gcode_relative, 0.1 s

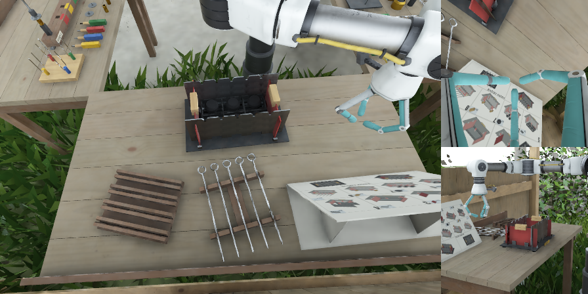R 628 -77 183, 0 1 -100, 23 97 1, 22, tips 0 -17 167, 15 9 167, -15 9 168. Base. Camera 789 -513 697, -43 14 -89, 39 92 -4

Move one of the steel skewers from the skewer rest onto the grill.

G91 G1 X0.9 Y-22.9 Z0.0 A0.2 B-0.1 C0.4 S21.7
